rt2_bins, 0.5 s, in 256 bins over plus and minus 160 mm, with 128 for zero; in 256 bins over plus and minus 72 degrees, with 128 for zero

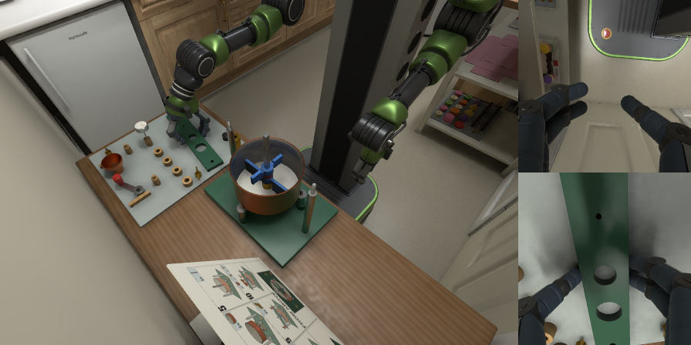R 470 -207 825, 0 0 -100, -99 16 0, 49, tips 0 -33 145, 12 33 146, -12 33 146. L 152 220 726, 0 0 -100, -100 1 0, 36, tips 0 27 146, 12 -26 147, -12 -26 147. Base. Camera 725 387 1429, -39 -46 -80, -72 70 -4

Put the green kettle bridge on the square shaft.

0 128 128 149 128 128 128 192 128 147 121 128 111 124 128 111 124 128 128 128 128 128 128 181 128 128 128 128 128 128 128 128 128 128 128 128
